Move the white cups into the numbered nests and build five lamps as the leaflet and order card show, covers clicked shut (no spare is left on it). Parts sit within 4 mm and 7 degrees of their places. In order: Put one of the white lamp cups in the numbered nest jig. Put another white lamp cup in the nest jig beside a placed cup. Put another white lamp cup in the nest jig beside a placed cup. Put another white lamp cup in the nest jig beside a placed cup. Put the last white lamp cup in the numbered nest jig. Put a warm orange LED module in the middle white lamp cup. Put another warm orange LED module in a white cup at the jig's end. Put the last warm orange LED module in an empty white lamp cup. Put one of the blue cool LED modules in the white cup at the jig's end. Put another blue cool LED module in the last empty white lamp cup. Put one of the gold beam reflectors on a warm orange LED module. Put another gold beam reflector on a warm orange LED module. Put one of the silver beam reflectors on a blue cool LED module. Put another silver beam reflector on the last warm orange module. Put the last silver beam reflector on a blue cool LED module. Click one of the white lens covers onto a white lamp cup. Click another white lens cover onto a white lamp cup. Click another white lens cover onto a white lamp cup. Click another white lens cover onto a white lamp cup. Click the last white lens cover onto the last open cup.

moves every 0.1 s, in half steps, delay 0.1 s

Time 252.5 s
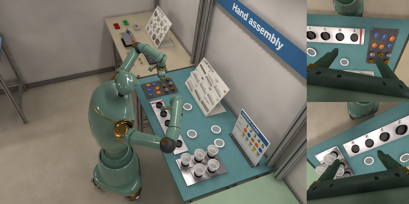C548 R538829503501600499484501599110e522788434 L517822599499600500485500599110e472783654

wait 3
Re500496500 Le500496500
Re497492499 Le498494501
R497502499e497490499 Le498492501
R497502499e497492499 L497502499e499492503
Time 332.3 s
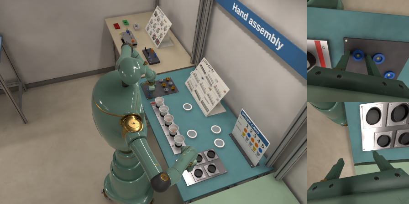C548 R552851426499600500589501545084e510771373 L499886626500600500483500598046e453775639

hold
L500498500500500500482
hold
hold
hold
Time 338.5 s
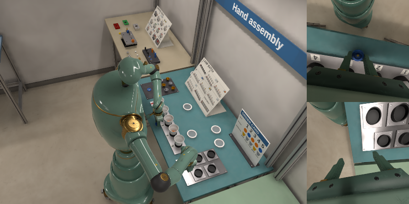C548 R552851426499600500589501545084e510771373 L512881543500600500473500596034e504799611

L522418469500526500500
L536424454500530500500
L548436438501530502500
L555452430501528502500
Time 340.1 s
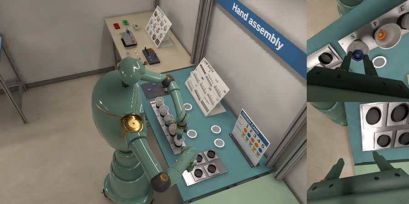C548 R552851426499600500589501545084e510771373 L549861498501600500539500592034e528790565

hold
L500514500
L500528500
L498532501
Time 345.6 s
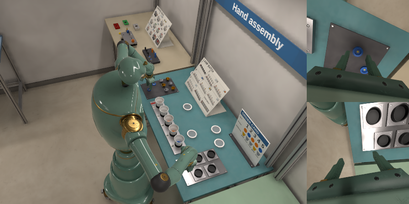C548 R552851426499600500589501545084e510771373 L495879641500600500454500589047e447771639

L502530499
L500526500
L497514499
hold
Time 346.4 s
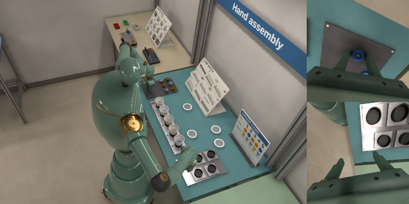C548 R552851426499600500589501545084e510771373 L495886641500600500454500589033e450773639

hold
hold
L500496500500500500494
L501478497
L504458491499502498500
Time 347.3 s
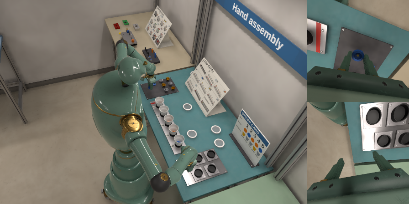C548 R552851426499600500589501545084e510771373 L499870631500600500460500592034e444768639

L538458409500512500500
L538464405498512501500
L538470405498512501500
L540476404500514500500e563516501
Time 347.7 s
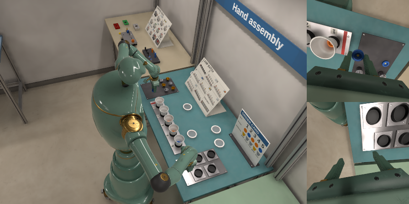C548 R552851426499600500589501545084e510771373 L507862611500600500468500595034e451771639

L538480405500514500500e576516496
L540482404500512500500
L537488403498512501500
L540492404500512500500
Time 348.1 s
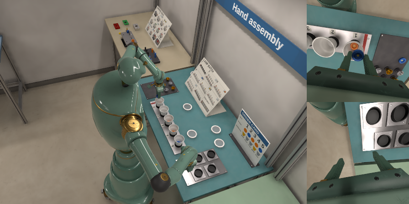C548 R552851426499600500589501545084e510771373 L516858590500600500478500598034e469775638

L539500407499512498500
L537508410499510498500
L526514432498508501500
L518518455498506501500
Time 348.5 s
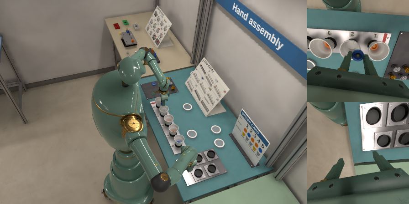C548 R552851426499600500589501545084e510771373 L524860571499600500485500599034e488780630

L508512477499504498500
hold
hold
hold
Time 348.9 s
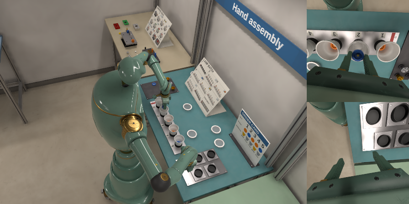C548 R552851426499600500589501545084e510771373 L525861568500600500487500599034e491782628

L499512503
L499526503
L498532501
L498532501
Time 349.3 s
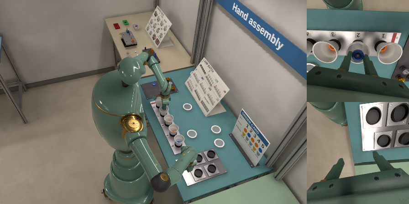C548 R552851426499600500589501545084e510771373 L525866569500600500487500599034e491784628

L499530498
L499526498e506508494
L500514500
hold
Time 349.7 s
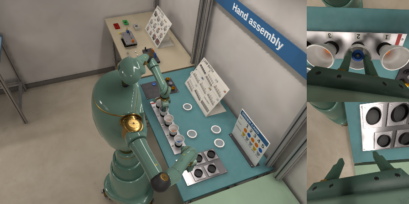C548 R552851426499600500589501545084e510771373 L525871568500600500487500599034e492787626

hold
L498500501500500500514
hold
L500500500500500500497
hold
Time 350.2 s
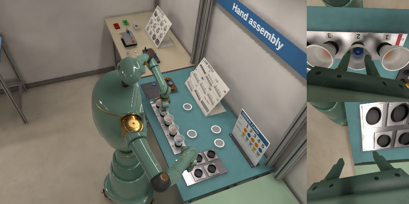C548 R552851426499600500589501545084e510771373 L524872569500600500487500599041e492787626

hold
hold
hold
L498478501500500500496
L500458504
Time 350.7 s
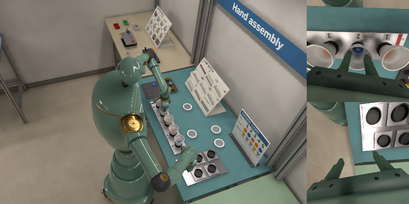C548 R552851426499600500589501545084e510771373 L524871569500600500487500599032e491786627

L509450527500498500500
L518454556500496500500
L524474578500494500500
L526496591501494502517
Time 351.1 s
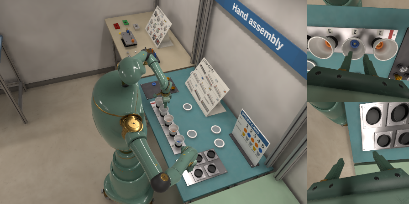C548 R552851426499600500589501545084e510771373 L527861577501600500485500599032e485779632

L529508596501494502500
L531512595500494500500
L529514596500494500500
L528516594500492500500
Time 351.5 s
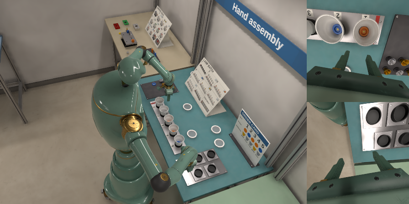C548 R552851426499600500589501545084e510771373 L534863598500600500481500598049e478778635

L528520594500492500500
L529520596502494499500
L530522593502494499500
L529524592502494499500
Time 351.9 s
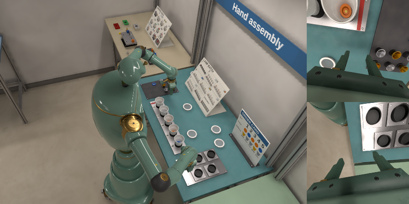C548 R552851426499600500589501545084e510771373 L540868619499600499476500597049e478779634

L528526590502494499500
L528526585502494499500
L520522564502494499500
L513518543e523510487
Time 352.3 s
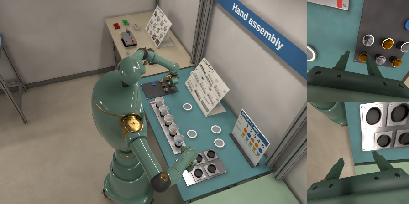C548 R552851426499600500589501545084e510771373 L546873638499600499471500596049e484784631

L506510519
L503502505
hold
hold
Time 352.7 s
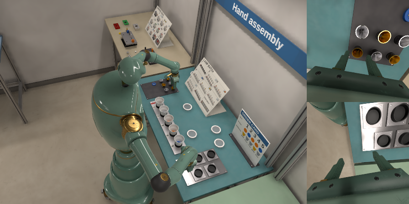C548 R552851426499600500589501545084e510771373 L548875642500600500470500595049e486784630

L502512499
L503522498
L503526498
L502522499
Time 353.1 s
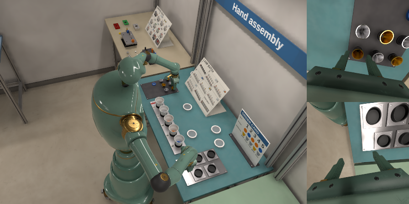C548 R552851426499600500589501545084e510771373 L548879642500600500470500595049e488786629

L500514500
L498504501
hold
hold
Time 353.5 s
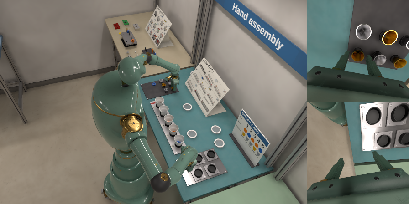C548 R552851426499600500589501545084e510771373 L548881642500600500470500596049e488788628

L500498500499500498481
hold
hold
hold
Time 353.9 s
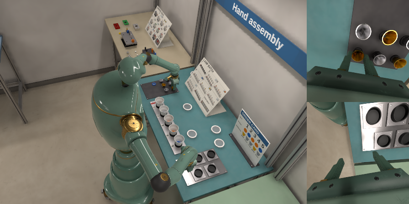C548 R552851426499600500589501545084e510771373 L548881642500600500470500595034e488788628

L499496498
L499478498500500500494
L500460491
L497458458500504500500
L493464423501506502500
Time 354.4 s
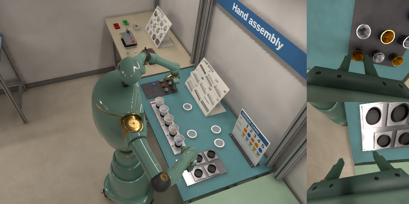C548 R552851426499600500589501545084e510771373 L548875640501600500471500596034e485783631

L493470403499508503500
L494472396498510501500
L493476394498510501500e507484501
L493476394498508501500
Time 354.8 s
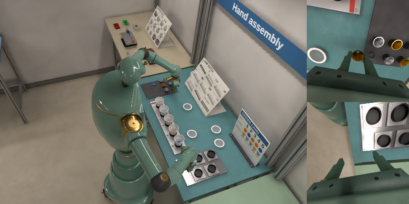C548 R552851426499600500589501545084e510771373 L547869619500600500477500597034e484780632

L493478394498508501500
L493478391500510500500
L493480391500510500500
L493480394498508501500
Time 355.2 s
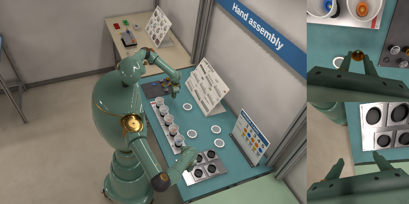C548 R552851426499600500589501545084e510771373 L545864595501600500484500599034e490779630

L494480396498508501500
L493480394500508500500
L493482391500510500500e558496460
L493482394498510501500
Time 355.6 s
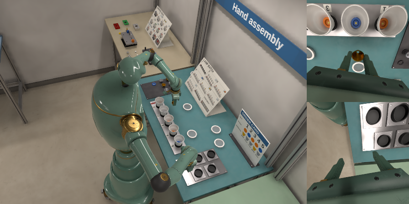C548 R552851426499600500589501545084e510771373 L544860572501600500490500599034e501779622

L493484394498508501500
L494486396500508500500
L494486393500510500500
L493488391500510500500
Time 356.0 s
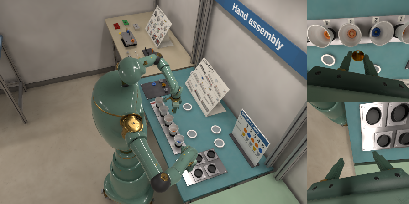C548 R552851426499600500589501545084e510771373 L543856549500600500496500600034e514779609

L492494392498508501500
L491500399497508499500
L494506421499508498500
L495510447
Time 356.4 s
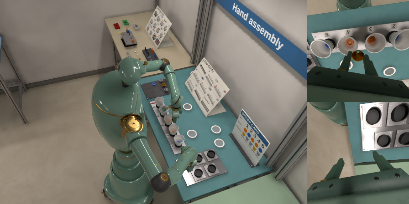C548 R552851426499600500589501545084e510771373 L541856526500600500503500600034e524780592

L497508474
hold
hold
hold
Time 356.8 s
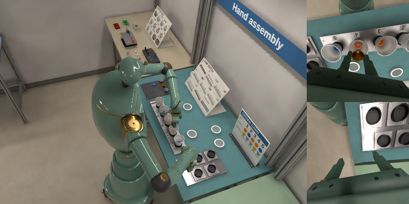C548 R552851426499600500589501545084e510771373 L541857521501600500504500600034e525781590

L501520502
L501542502
L501546502
L501542502
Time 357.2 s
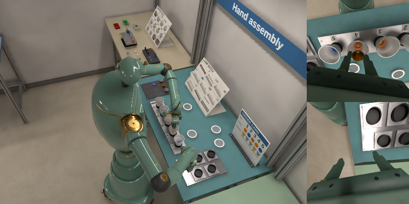C548 R552851426499600500589501545084e510771373 L541863522500600500504500600034e524786589

L500538500
L500532500
L498518501
hold
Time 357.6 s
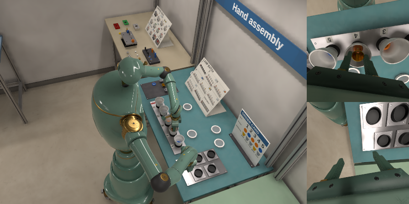C548 R552851426499600500589501545084e510771373 L541871522500600500504500600034e523791588

hold
hold
hold
L499498498
hold
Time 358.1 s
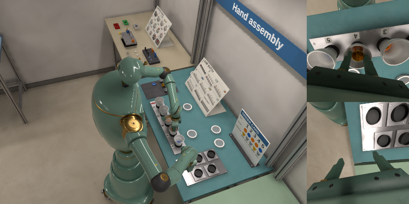C548 R552851426499600500589501545084e510771373 L541871522501600500504500600034e523791588

hold
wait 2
L499500498500500500514
L499500498500500500503
hold
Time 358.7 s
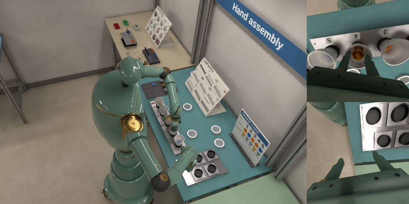C548 R552851426499600500589501545084e510771373 L541871521501600500504500600042e523791587

hold
hold
L498500501500500500494
hold
hold
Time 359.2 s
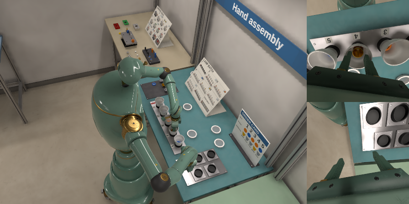C548 R552851426499600500589501545084e510771373 L541871521501600500504500600036e523791587

hold
L500476500500500500496
L499456507
L496452537500498500500
L492458571500494500500
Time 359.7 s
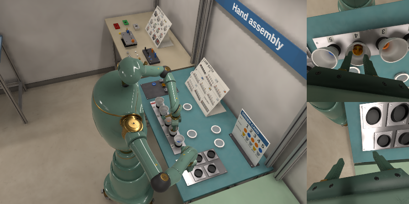C548 R552851426499600500589501545084e510771373 L541865523501600500504500600032e523786592

L490472595500492500500
L488486605501492502517
L486496609501492502500
L488500608501492502500
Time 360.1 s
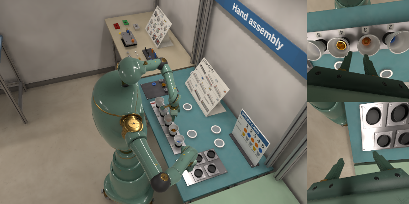C548 R552851426499600500589501545084e510771373 L539860543501600500499500600049e513781610

L489504610501492502500
L489504610500492500500
L489506610500492500500
L487506606501492502500
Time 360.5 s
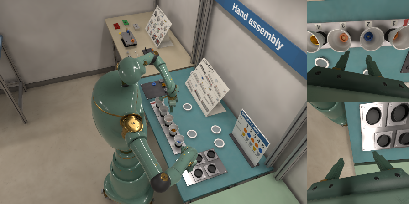C548 R552851426499600500589501545084e510771373 L536860567500600499492501600049e497779626

L488508608501492502500
L488508608502492499500
L488510605502492499500
L488510605501492502500
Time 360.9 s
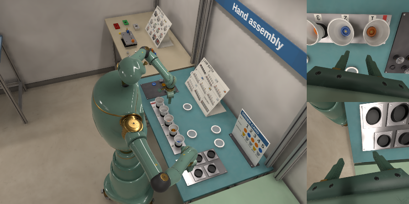C548 R552851426499600500589501545084e510771373 L534862591500600500487500599049e481777634

L489512607501490502500
L489512607500492500500
L488512605502492499500
L487516606502492499500
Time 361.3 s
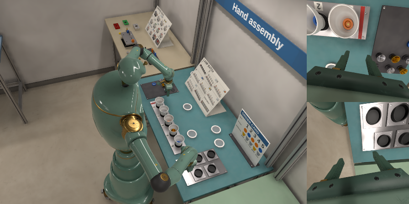C548 R552851426499600500589501545084e510771373 L532865614500600499480501598049e471775637

L488518605500492500500
L489520603500492500500
L489524603502492499500
L490528595502492499500
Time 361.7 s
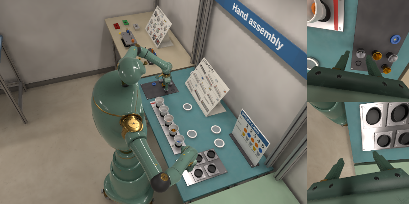C548 R552851426499600500589501545084e510771373 L529870637500600499474501597049e468776638

L493528573500492500500
L495524549
L498514522502498499500
hold
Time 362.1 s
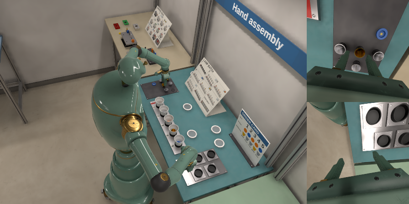C548 R552851426499600500589501545084e510771373 L528875651499600499470501595049e470779637

hold
hold
L500510500
L500522500e516504496
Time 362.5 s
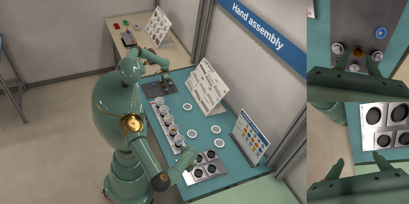C548 R552851426499600500589501545084e510771373 L528876652500600500470500595049e470780637

L500526500e518506495
L500520500e511510496
L497512499
hold
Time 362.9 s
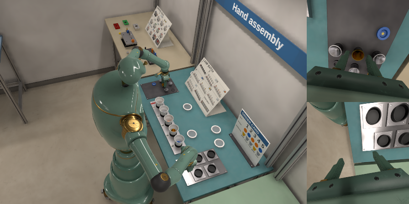C548 R552851426499600500589501545084e510771373 L528881652500600500470500595049e473781636

L500500500
hold
L500500500500500500481
hold
hold
